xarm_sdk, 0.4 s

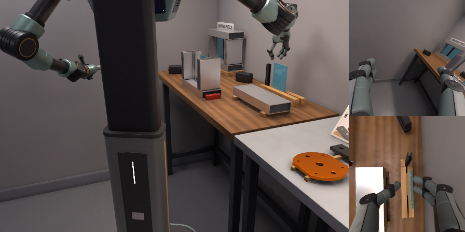R 535 -568 1094, 35 7 -93, 47 -88 11, 26, tips 0 -22 145, 12 21 146, -12 21 147. L 379 331 1057, 98 0 -20, 8 -94 34, 126, tips 0 75 145, 12 -74 147, -12 -74 147. Base. Camera -1037 -304 1386, 92 16 -37, 16 -99 -4
right.set_servo_cartesian([535.4, -568.1, 1093.6, 173.2, -20.1, 30.4])
right.set_gripper_position(173)
right.move_thumb(0.0, -21.8, 145.3)
right.move_index(11.5, 21.0, 146.4)
right.move_middle(-11.5, 21.0, 146.7)
left.set_servo_cartesian([378.8, 330.9, 1057.2, 120.8, -66.5, 61.5])
left.set_gripper_position(850)
left.move_thumb(0.0, 75.1, 145.4)
left.move_index(11.5, -74.1, 146.5)
left.move_middle(-11.5, -74.1, 146.5)
base.move(0.0, 0.0, 0.0)

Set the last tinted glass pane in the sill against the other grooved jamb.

right.set_servo_cartesian([524.7, -592.5, 1092.8, 172.6, -20.0, 30.2])
right.set_gripper_position(171)
right.move_thumb(0.0, -22.0, 145.3)
right.move_index(11.5, 21.3, 146.4)
right.move_middle(-11.5, 20.5, 146.7)
left.set_servo_cartesian([378.5, 331.2, 1057.2, 121.0, -66.5, 61.4])
